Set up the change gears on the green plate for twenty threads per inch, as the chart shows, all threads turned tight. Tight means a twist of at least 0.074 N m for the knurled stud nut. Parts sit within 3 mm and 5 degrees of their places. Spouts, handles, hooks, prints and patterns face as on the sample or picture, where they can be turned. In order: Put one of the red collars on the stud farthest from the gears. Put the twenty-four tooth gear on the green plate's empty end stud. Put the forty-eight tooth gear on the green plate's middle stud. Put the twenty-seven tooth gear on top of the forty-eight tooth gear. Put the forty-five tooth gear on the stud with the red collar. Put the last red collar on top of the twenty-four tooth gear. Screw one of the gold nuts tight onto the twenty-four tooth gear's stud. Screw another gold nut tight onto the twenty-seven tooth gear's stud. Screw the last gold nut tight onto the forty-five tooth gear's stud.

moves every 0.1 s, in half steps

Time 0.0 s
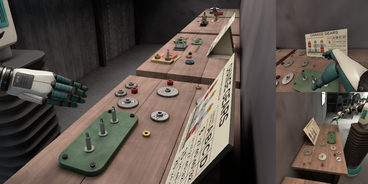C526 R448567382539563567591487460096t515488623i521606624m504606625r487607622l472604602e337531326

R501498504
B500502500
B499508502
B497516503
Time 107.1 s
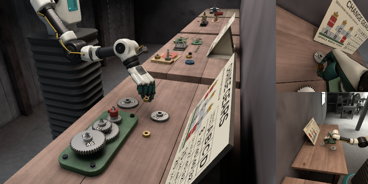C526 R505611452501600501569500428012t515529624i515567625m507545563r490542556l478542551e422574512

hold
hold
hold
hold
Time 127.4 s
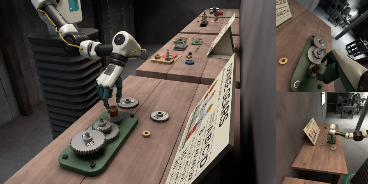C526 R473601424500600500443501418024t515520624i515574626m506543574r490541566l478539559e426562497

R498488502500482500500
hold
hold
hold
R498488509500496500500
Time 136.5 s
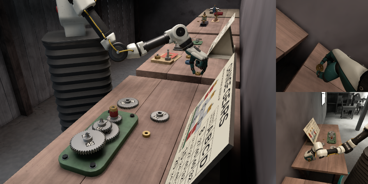C526 R571605510501600500594499466013t515527624i516564625m507544564r490542557l478541552e469579516

R431444521500464502500r500501499l500501499
R446454516500472502500
R462468512500482502500
R481480508500490502500
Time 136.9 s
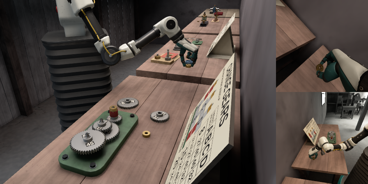C526 R558595513501600499599499489013t516527624i516564625m507545563r490542556l478542551e462581509

hold
R498496502
hold
hold
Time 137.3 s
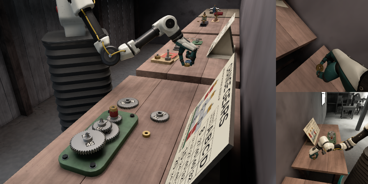C526 R558595514500600500600500491013t516527624i516564625m507545563r490542556l478542551e462581508

B500500498
B499498491
B497495480
B495491468
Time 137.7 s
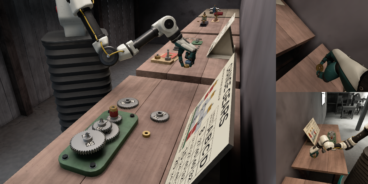C526 R555595507500600499599500487013t516527624i516564625m507545563r490542556l478542551e460581506

R495496497502500498500 B493489456
B492486446
B490484436
R499494504 B489482429
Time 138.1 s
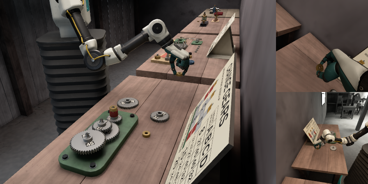C526 R540595478501600500596499471013t516527624i516564625m507545563r490542556l478542551e447581493

B488481423
B487480419
B487480418
B487480419
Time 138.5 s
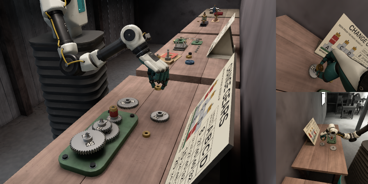C526 R516595447501600500588499453013t516527624i516564625m507545563r490542556l478542551e425581479

B487480419
B488482424
B489483430
B491485437
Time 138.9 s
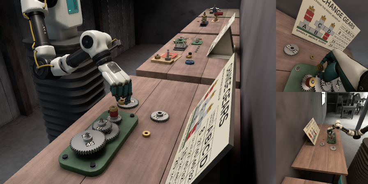C526 R478595416501600500574499433013t516527624i516564625m507545563r490542556l478542551e401581470

B492487447
B494490457
B495492468
B497495480
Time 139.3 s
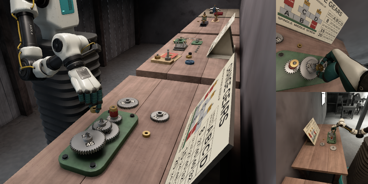C526 R458595405501600500566499425013t516527624i516564625m507545563r490542556l478542551e386581467

hold
hold
hold
hold
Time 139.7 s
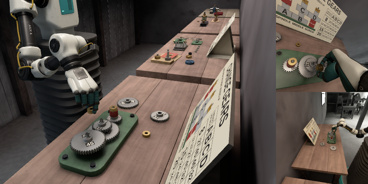C526 R457595405501600500565499424013t516527624i516564625m507545563r490542556l478542551e384581467

hold
hold
hold
hold
hold
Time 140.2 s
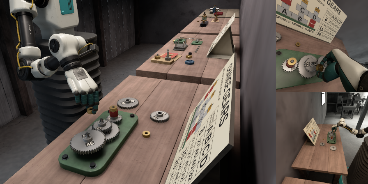C526 R457595405501600500565499424013t516527624i516564625m507545563r490542556l478542551e384581467

R505490503500496500500
R509486502500490500500
R517492502500480500500
R523504503500472502500
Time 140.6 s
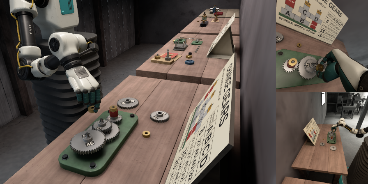C526 R459594405501600500570499429013t516527624i516564625m507545563r490542556l478542551e385580466

R527516502500468502500
R529520502498468500500
R523524503498474500500
R513520505500484500500
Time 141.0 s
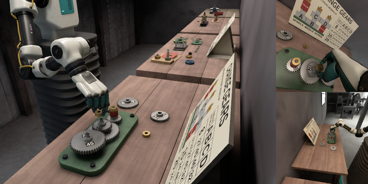C526 R464598405499600499583500444013t516527624i516564625m507545563r490542556l478542551e387579465

R505512503
hold
hold
hold
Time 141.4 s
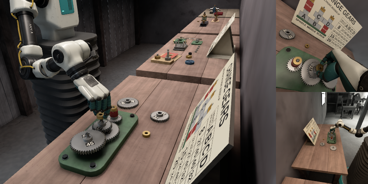C526 R465600405499600500585500447013t516527624i516564625m507545563r490542556l478542551e387579465

hold
R500502502
R500508502
R500512502
R498510502
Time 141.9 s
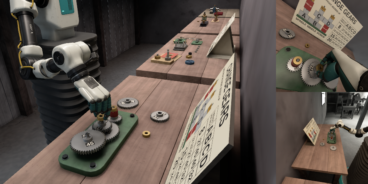C526 R465602404499600500584500446013t516527624i516564625m507545563r490542556l478542551e387580465

R498510502
R498510502498504500500
R500506502498534500500
R499502504500568500500
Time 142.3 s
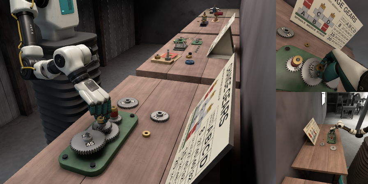C526 R465604404499600499581500441013t516527624i516564625m507545563r490542556l478542551e388581468

R501500504500588500500
R501500504500590500500
R501500504498560500500
hold
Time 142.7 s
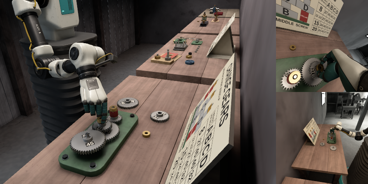C526 R465604404500600499540500408013t514527624i515564625m507545563r490542556l478542551e398582477

R498500502500506500500
hold
hold
R499500504t501506499i500494498
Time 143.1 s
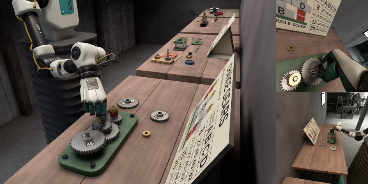C526 R465604404500600499537499407013t515527624i516564625m507545563r490542556l478542551e399582477

R499498506t499500500i500500501
R495498507t500498500i500502500
R490498508500498502500t500496500i501504500
R482500510500488502500t500492500i500508499m500500502r500499502l500499501
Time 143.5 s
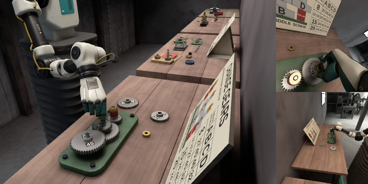C526 R464604405500600499538500407017t515525624i515568626m507545563r490542556l478542551e398583477

R474498512500476500500t500495500i500507499m500499506r500497503l501497503
R468496511500470500500i499505499r500498506l500499504
R464496512500468500500m500500506r500499504l500499503
R471496517500468500500m500500506r500500503l501499506
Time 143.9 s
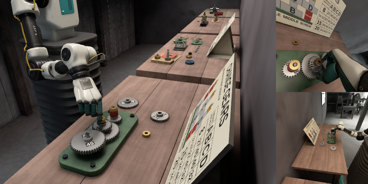C526 R459604406499600499551500414025t515520624i515577625m507544568r490540560l478540554e388584475

R478496523500468500500i500497500r500500502
R494496528500468500500i501497500r500500502
R507498531502466500500i501495500r500500502
R521498528502466500500i502496500r500500502
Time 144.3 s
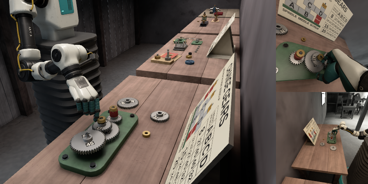C526 R455604410499600499570500429023t515520624i514572625m507544573r490540564l479539559e380585473

R531498522502466498500r500500502
R534498505500468500500i501503501r500500502
R530500489500468500500i500504501
R521498475500468500500i500503501
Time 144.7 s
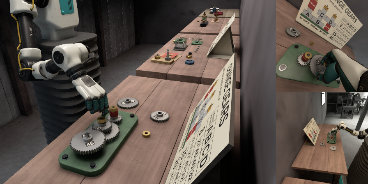C526 R460604413499600499583500444023t515520624i516571625m507544574r490540566l479539559e382583471

R509498465500468500500i500503501
R495496460500468500500
R485496458500470500500i499502500
R474498467500480500500
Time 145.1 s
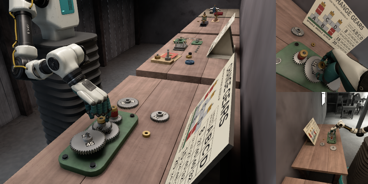C526 R462604406500600499593500463026t515520624i516578626m507544574r490540566l479539559e380578462

R467498479i498496499
R465498498i499495499
R469496515i499494499
R480496531
